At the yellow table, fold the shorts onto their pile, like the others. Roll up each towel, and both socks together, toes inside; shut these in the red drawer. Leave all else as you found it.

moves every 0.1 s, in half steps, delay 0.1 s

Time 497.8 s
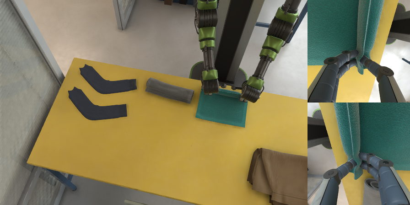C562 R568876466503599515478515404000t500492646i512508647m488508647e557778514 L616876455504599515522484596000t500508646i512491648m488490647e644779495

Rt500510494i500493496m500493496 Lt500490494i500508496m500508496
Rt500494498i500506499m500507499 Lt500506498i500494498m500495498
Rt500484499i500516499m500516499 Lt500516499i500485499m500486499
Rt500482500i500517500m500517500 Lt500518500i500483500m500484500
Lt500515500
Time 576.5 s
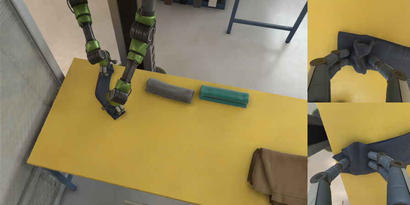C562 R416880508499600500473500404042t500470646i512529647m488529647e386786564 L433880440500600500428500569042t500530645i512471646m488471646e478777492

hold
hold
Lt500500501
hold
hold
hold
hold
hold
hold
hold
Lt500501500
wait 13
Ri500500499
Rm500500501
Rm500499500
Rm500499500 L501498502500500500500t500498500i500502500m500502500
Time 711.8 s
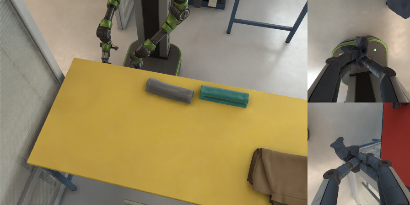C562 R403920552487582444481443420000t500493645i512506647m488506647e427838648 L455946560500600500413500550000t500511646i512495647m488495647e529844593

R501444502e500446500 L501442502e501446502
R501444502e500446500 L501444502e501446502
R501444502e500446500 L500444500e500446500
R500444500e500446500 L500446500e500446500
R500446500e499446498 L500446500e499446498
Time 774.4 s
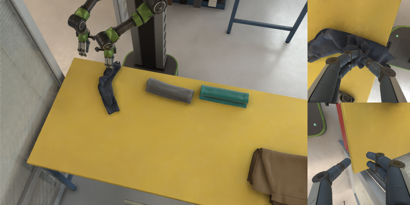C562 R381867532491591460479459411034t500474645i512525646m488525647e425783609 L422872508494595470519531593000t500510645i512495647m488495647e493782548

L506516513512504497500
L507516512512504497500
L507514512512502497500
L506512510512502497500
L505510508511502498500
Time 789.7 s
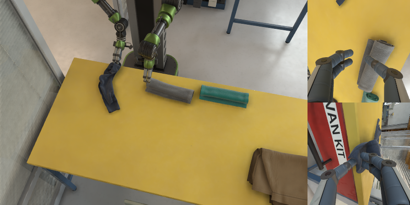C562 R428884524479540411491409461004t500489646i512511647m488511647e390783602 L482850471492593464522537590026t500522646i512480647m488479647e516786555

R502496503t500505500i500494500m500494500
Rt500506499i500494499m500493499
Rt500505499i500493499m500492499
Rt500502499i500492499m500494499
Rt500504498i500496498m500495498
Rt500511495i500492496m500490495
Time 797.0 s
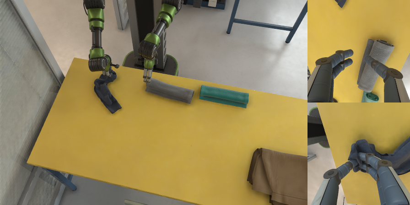C562 R421873497503599512478512403000t500492646i512505647m488506647e412779550 L482850471492593464521537590026t500522646i512480647m488479647e516786555

R495514492504500500500
R497512495
R496508498502500499500
hold
hold
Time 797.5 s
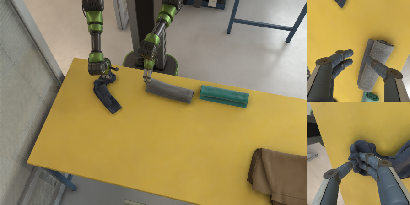C562 R420876495503599515478515404000t500492646i512505647m488506647e412776543 L482850471492593464521537590026t500522646i512480647m488479647e516786555

R501498502
hold
hold
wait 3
R499496503498500501500
R500494504497500502500
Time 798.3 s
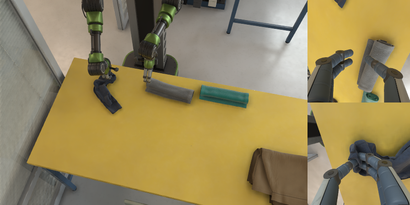C562 R420876495503599515478515404000t500492646i512505647m488506647e412775542 L482850471492593464521537590026t500522646i512480647m488479647e516786555

R502490506494500502500
R503488508492500503500
R503486508491500501500
R502484506489500502500
R502484506489500502500
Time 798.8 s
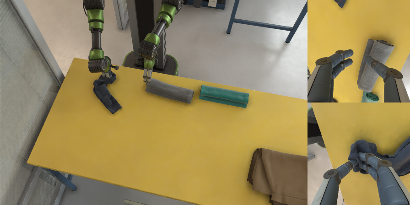C562 R420874496502599510478510403000t500492646i512505647m488506647e412779548 L482850471492593464521537590026t500522646i512480647m488479647e516786555

R502484506489500502500
R502484506490500504500
R500482504490500504500
R500482504489500502500
R499482503489500502500
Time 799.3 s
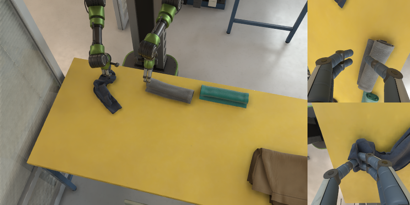C562 R420871496500600503477503403000t500492646i512505647m488506647e412782557 L482850471492593464521537590026t500522646i512480647m488479647e516786555

R501482502489500502500
R501482502489500502500
R501482502489500502500
R499482503492500503500
R499484503492500503500
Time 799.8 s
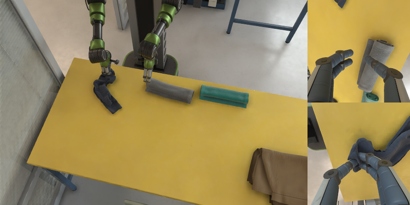C562 R420867496499600495477494403000t500492646i512505647m488506647e412784565 L482850471492593464521537590026t500522646i512480647m488479647e516786555

R501488502
R501492502496500500500
hold
hold
hold
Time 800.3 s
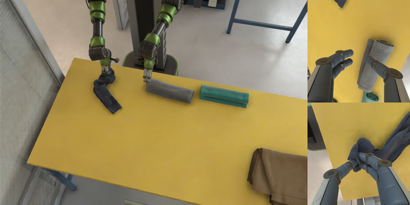C562 R420865496498600492477492403000t500492646i512505647m488506647e412785567 L482850471492593464521537590026t500522646i512480647m488479647e516786555

R497498499
R497498495
R494496490
R492496484
R490496480
R490498480
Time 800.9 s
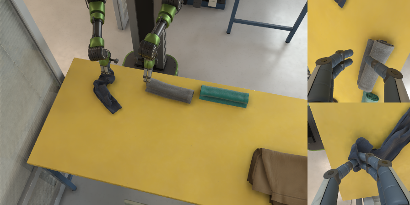C562 R419865495498600492477491403000t500492646i512505647m488506647e412784565 L482850471492593464521537590026t500522646i512480647m488479647e516786555

R492498479
R492498479
R492502479
R492504479
R493508481503502501500
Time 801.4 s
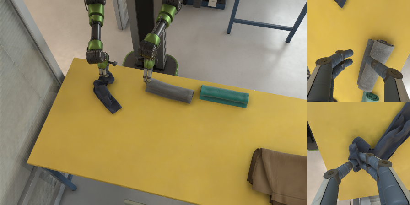C562 R417865489498600492478492403000t500492646i512505647m488506647e412783559 L482850471492593464521537590026t500522646i512480647m488479647e516786555

R493510481
R493512481504500500500
R492514484
R493514485503500498500
R494514487503500498500
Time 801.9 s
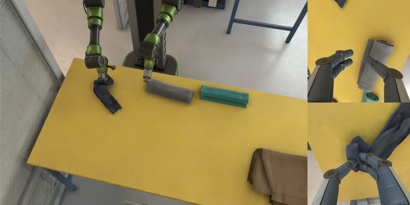C562 R416867486498600494477494403000t500492646i512505647m488506647e412780553 L482850471492593464521537590026t500522646i512480647m488479647e516786555

R494516487504500500500
R494518487
R495520489503500501500
R496520490502500499500
R497518495502500499500
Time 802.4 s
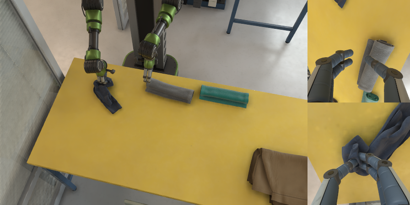C562 R415871482499600497477496403000t500492646i512505647m488506647e411777545 L482850471492593464521537590026t500522646i512480647m488479647e516786555

R498514497502500499500
hold
hold
hold
hold
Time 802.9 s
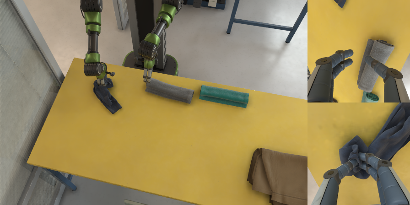C562 R414874481499600498477498403000t500492646i512505647m488506647e411774540 L482850471492593464521537590026t500522646i512480647m488479647e516786555

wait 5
Rt500518491i500488495m500487494
Rt500507495i500497497m500496497
Rt500491499i500512500m500511499
Rt500483499i500519500m500519499
Rt500481500i500520501m500520500
Rt500488500i500512500m500512500
Rt500496500i500505500
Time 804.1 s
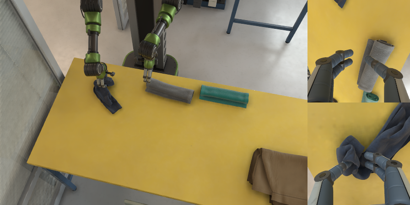C562 R414874481499600498477498403030t500476645i512523647m488523646e411774540 L482850471492593464521537590026t500522646i512480647m488479647e516786555

Ri500501500
hold
R498498501
R499498498
hold
R499498498
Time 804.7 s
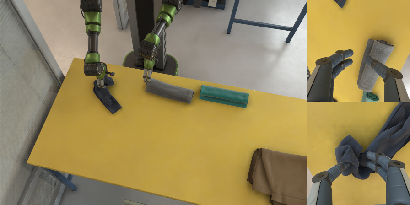C562 R414874481499600498477498403034t500474645i512525647m488525646e411774540 L482850471492593464521537590026t500522646i512480647m488479647e516786555

R498498497
R498498497498500501500
R500498496
R500498496497500499500
R498498494496500500500
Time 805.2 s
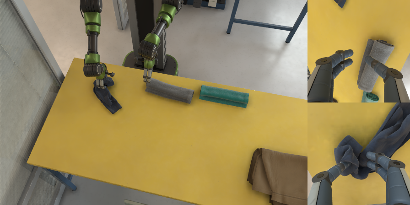C562 R414874480499600498477497403034t500474645i512525647m488525646e411774539 L482850471492593464521537590026t500522646i512480647m488479647e516786555

R497498492496500500500
R496498490494500502500
R497498488494500502500
R497498488494500502500
R497498488494500502500
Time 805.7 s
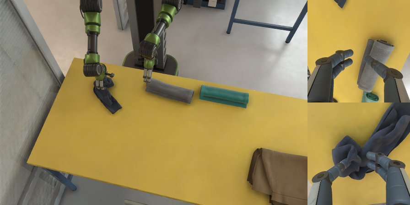C562 R413874478498600494477494403034t500474645i512525647m488525646e411773539 L482850471492593464521537590026t500522646i512480647m488479647e516786555

R497498492494500502500
R497498495494500502500
R500498500494500502500
R501496502
R502494503496500500500
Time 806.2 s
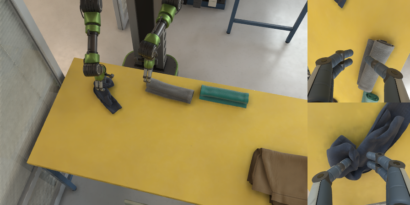C562 R413874476498599490477490403034t500474645i512525647m488525646e411774540 L482850471492593464521537590026t500522646i512480647m488479647e516786555

R500492504
R500490504
R500488504498500501500
R500486504497500502500
R502488506
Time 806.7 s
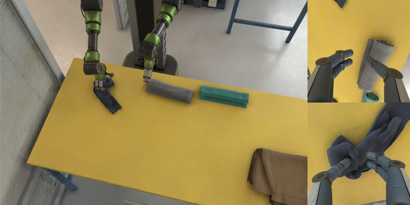C562 R413872476497599488477488403034t500474645i512525647m488525646e411776543 L482850471492593464521537590026t500522646i512480647m488479647e516786555

R501488509
R502488511497500499500
R502488515
R502490522
R503490527498500501500
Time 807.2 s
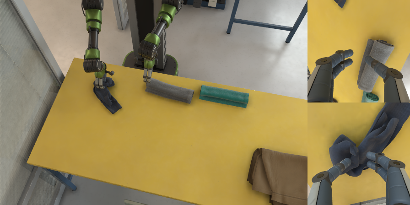C562 R413870477497599486477486404034t500474645i512525647m488525646e411778548 L482850471492593464521537590026t500522646i512480647m488479647e516786555

R503490534
R504490540498500501500
R506490546
R506490551
R505490549
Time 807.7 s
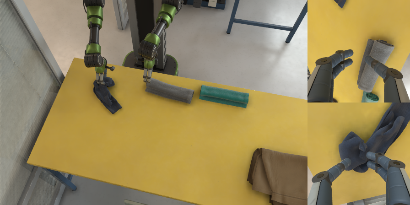C562 R414868484496599485477485404034t500474645i512525647m488525646e411782557 L482850471492593464521537590026t500522646i512480647m488479647e516786555

R505492542
R503494531
hold
hold
hold
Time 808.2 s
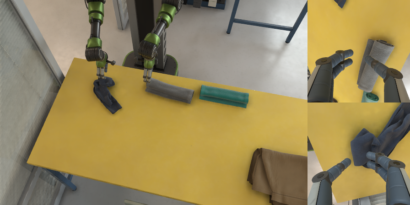C562 R414867492496599485477485404034t500474645i512525647m488525646e411784566 L482850471492593464521537590026t500522646i512480647m488479647e516786555

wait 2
R500500500
R500500496
R501500490
R501498483
R502498480502500499500
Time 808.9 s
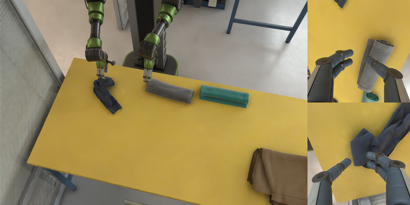C562 R414867491496599485477485404034t500474645i512525647m488525646e411784565 L482850471492593464521537590026t500522646i512480647m488479647e516786555

R500498478
R500498478503500498500
R500500481
R500498481
R499500484503500501500
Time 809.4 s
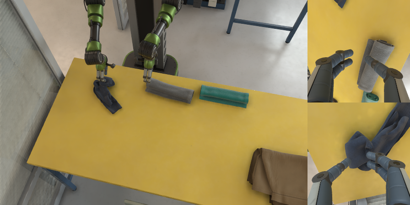C562 R415867486497599487477487404034t500474645i512525647m488525646e411783559 L482850471492593464521537590026t500522646i512480647m488479647e516786555

R498498482
R499500484504500500500
R499500484
R499502484
R498504485502500499500
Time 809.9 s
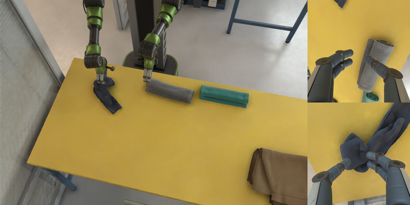C562 R414867483497599489477489403034t500474645i512525647m488525646e411780553 L482850471492593464521537590026t500522646i512480647m488479647e516786555

R498508485502500499500
R498512485503500498500
R499516487
R498518489504500500500
R499520491
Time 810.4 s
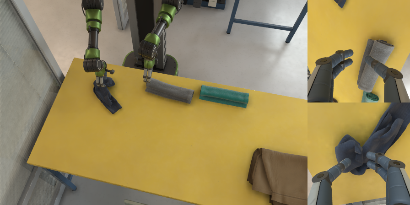C562 R414869479498600491477491403034t500474645i512525647m488525646e411778546 L482850471492593464521537590026t500522646i512480647m488479647e516786555

R500518496
R500518500502500499500
R501516502
R499518503502500499500
R499518503
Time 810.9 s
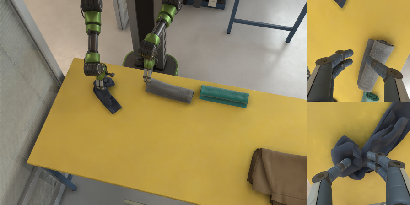C562 R414874478499600493477493403034t500474645i512525647m488525646e411774540 L482850471492593464521537590026t500522646i512480647m488479647e516786555

R499518503
R500514504
R501510502502500499500
hold
R501502502
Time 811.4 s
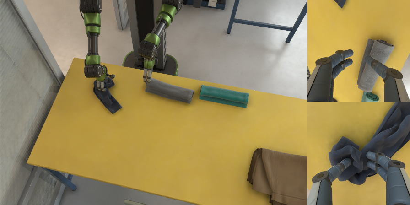C562 R414877478499600494477494403034t500474645i512525647m488525646e411772536 L482850471492593464521537590026t500522646i512480647m488479647e516786555

Rt500500501
hold
Rt500499501
hold
R499498503497500502500t500506500i500495500m500496500
R499498503490500504500
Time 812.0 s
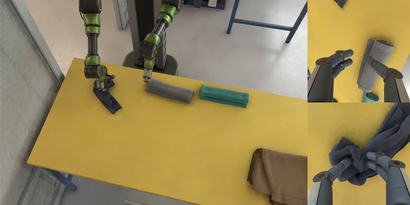C562 R414878478499600495477495403034t500474646i512525647m488525646e411771534 L482850471492593464521537590026t500522646i512480647m488479647e516786555

R500496504486500504500t500506500i500495500
R502496506486500504500t500506500i500495500m500496501
R502494506486500504500t500506500i500495500m500496501
R502496506488498503500t500506500i500495500m500496500
R500496504488498503500t500506500i500495500m500494500
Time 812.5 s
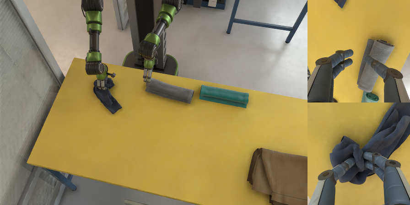C562 R414877478497599486477486404017t500484646i512518647m488520647e411776543 L482850471492593464521537590026t500522646i512480647m488479647e516786555

R500498504490500504500t500506500i500495500m500494500
R500498504492500503500t500506500i500495500m500495500
R502498506494500502500t500506500i500495500m500494500
R503500508t500506500i500495500m500494500
R504502510t500506500i500494500m500494500
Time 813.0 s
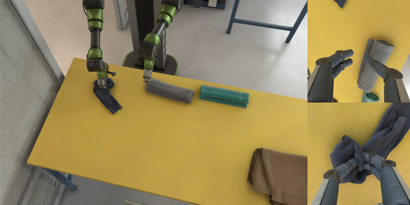C562 R414877479495598480478480405000t500494646i512510647m488512647e412779551 L482850471492593464521537590026t500522646i512480647m488479647e516786555

R504500507498500501500t500505499i500494499m500494499
Ri500493499m500493499
Rt500503499i500493499m500492499
Ri500493499m500492499
Rt500505498i500496498m500495498
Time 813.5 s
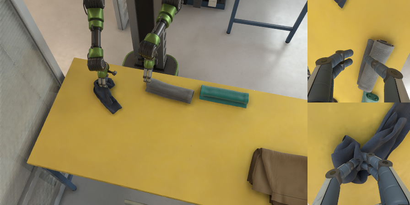C562 R415877480495598479478479405000t500493647i512508648m488509649e412780552 L482850471492593464521537590026t500522646i512480647m488479647e516786555

Rt500512495i500492496m500491496
Rt500518491i500487494m500486493
Rt500521489i500484493m500483492
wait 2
R500496504502500499500
R502494506503500498500
R503490508508500497500
R504488510510500496500
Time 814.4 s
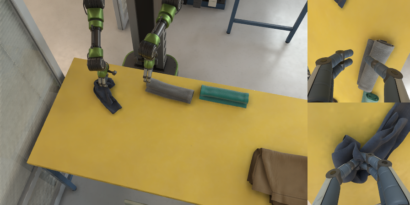C562 R415877480495598481478480404000t500495647i512507648m488508648e412780552 L482850471492593464521537590026t500522646i512480647m488479647e516786555

R503488512511500495500
R503492512511500495500
R503494512512500497500
R503496512511500498500
R503498512511500498500
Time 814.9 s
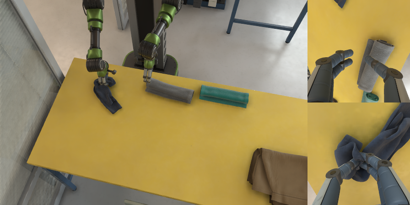C562 R416875482498599489478489403000t500495647i512507648m488508648e412779549 L482850471492593464521537590026t500522646i512480647m488479647e516786555

R504500514511500498500
R503500512512500497500
R505500511512500497500
R505502511510500496500
R505502511508500497500
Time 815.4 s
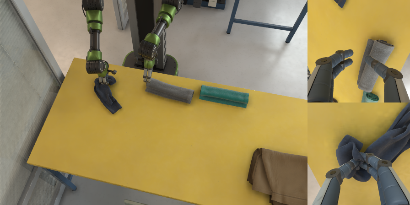C562 R416875485499600497478497403000t500495647i512507648m488508648e412777545 L482850471492593464521537590026t500522646i512480647m488479647e516786555

hold
R500500504
hold
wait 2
Rt500517491i500488494m500486493
Rt500502496i500500497m500498497
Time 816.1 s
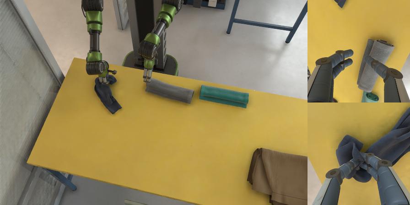C562 R417876486500600500478500403000t500495647i512507648m488508648e412776543 L482850471492593464521537590026t500522646i512480647m488479647e516786555

R500498500t500485499i500513499m500512499
Rt500479499i500518499m500516499
R499496498t500479500i500518500m500517499
R499496498t500489500i500510500m500510500
R498496497t500497500m500504500
